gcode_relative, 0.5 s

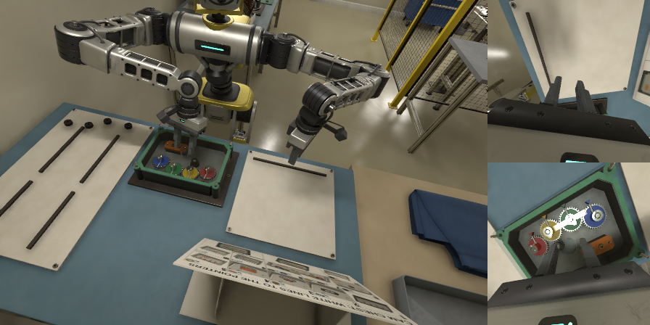R 378 -22 100, 24 -8 -97, -30 -95 0, 42. L 373 323 154, 0 0 -100, 90 -43 0, 28. Base. Camera 873 196 692, -63 -3 -77, -17 98 11

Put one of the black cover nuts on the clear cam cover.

T1 G91 G1 X-19.2 Y-119.2 Z9.3 A2.1 B3.5 C-3.8 S41.6
